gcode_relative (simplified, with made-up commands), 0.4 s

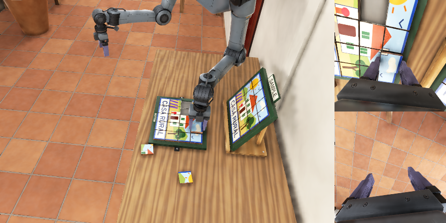R 539 -293 942, 0 0 -100, 0 100 0, 94. L 288 425 883, 0 0 -100, -87 49 0, 54. Base. Camera 817 1173 1873, -31 -64 -71, -91 41 3

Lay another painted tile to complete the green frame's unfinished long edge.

T2 G91 G1 X-0.1 Y-0.1 Z-7.4 A0.0 B0.1 C-0.4 S67.0
